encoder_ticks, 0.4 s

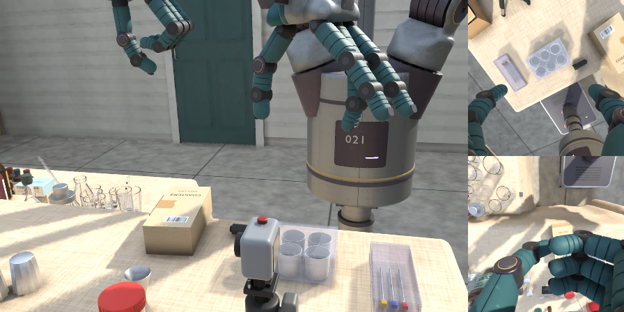R joints 28 4 3 109 -18 62 -109, 482 -498 357, -1 6 -100, -1 100 6, 0, tips 0 0 232, 37 17 173, 0 18 173, -37 17 173. L joints -35 40 -8 94 -19 51 99, 680 -110 295, 13 -3 -99, -51 -86 -4, 162, tips 0 100 233, 37 -164 206, 0 -91 235, -37 -164 206. Torso joints 234. Camera 1407 -28 470, -91 -27 -33, -27 96 -5
2369,2092,2082,3284,1849,2752,813,0,0,0,232,37,17,173,0,18,173,-37,17,173,1647,2498,1957,3113,1831,2623,3176,162,0,100,233,37,-164,206,0,-91,235,-37,-164,206,234

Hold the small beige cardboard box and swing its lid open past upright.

2366,2173,2087,3199,1880,2759,797,0,0,0,232,37,17,173,0,18,173,-37,17,173,1592,2457,1986,3278,1695,2479,3034,142,0,87,232,37,-164,206,0,-81,235,-37,-164,206,234
